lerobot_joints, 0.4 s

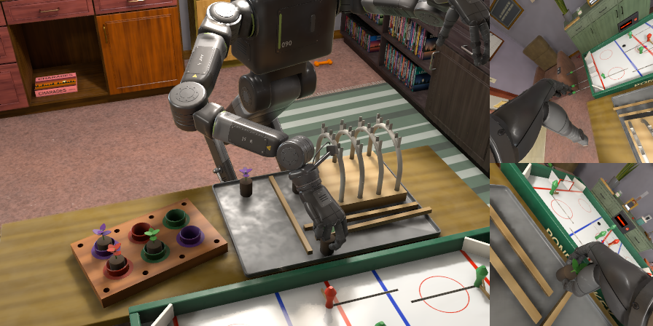R joints 70 45 -75 76 58 -52 29, 626 -279 48, 0 0 -100, 99 14 0, 29, tips 15 25 124, 24 69 125, 6 70 125, -10 40 62, -21 40 56. L joints 100 10 -48 66 47 -106 38, 599 81 426, -1 0 -100, -100 0 1, 96, tips 15 12 123, 21 -106 124, 4 -106 125, -13 -107 122, -28 -104 102. Torso joints 286. Base. Camera 1406 -931 979, -71 40 -58, 50 87 -2
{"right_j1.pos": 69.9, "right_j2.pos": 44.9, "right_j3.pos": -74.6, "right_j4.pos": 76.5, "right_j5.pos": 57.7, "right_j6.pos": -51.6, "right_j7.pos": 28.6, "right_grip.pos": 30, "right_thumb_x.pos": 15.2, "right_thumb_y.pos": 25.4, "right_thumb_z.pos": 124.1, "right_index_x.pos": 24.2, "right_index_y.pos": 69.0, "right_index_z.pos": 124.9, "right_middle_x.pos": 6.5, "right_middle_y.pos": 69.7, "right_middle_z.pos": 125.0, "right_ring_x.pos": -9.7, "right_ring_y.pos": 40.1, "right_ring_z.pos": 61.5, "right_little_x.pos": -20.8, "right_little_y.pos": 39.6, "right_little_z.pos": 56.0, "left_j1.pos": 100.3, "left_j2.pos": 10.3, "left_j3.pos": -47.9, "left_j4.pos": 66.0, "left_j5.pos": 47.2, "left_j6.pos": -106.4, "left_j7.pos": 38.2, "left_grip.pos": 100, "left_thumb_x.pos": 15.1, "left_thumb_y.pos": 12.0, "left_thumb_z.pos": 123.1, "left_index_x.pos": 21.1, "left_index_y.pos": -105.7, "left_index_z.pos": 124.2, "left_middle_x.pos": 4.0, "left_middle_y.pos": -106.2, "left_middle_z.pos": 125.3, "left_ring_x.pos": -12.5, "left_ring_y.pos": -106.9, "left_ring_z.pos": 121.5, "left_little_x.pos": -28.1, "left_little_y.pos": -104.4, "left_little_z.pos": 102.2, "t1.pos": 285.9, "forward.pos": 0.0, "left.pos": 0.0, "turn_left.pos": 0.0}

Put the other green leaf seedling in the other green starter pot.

{"right_j1.pos": 70.6, "right_j2.pos": 45.5, "right_j3.pos": -74.2, "right_j4.pos": 77.2, "right_j5.pos": 58.3, "right_j6.pos": -52.6, "right_j7.pos": 28.4, "right_grip.pos": 15, "right_thumb_x.pos": 15.4, "right_thumb_y.pos": 29.7, "right_thumb_z.pos": 123.4, "right_index_x.pos": 23.8, "right_index_y.pos": 66.7, "right_index_z.pos": 124.5, "right_middle_x.pos": 6.4, "right_middle_y.pos": 67.3, "right_middle_z.pos": 124.4, "right_ring_x.pos": -9.7, "right_ring_y.pos": 41.1, "right_ring_z.pos": 60.8, "right_little_x.pos": -20.3, "right_little_y.pos": 39.7, "right_little_z.pos": 56.1, "left_j1.pos": 100.3, "left_j2.pos": 10.3, "left_j3.pos": -47.8, "left_j4.pos": 66.1, "left_j5.pos": 47.2, "left_j6.pos": -106.4, "left_j7.pos": 38.2, "left_grip.pos": 100, "left_thumb_x.pos": 15.1, "left_thumb_y.pos": 12.0, "left_thumb_z.pos": 123.1, "left_index_x.pos": 21.1, "left_index_y.pos": -105.7, "left_index_z.pos": 124.2, "left_middle_x.pos": 4.0, "left_middle_y.pos": -106.2, "left_middle_z.pos": 125.3, "left_ring_x.pos": -12.5, "left_ring_y.pos": -106.9, "left_ring_z.pos": 121.5, "left_little_x.pos": -28.1, "left_little_y.pos": -104.4, "left_little_z.pos": 102.2, "t1.pos": 286.0, "forward.pos": 0.1, "left.pos": 0.0, "turn_left.pos": 0.0}
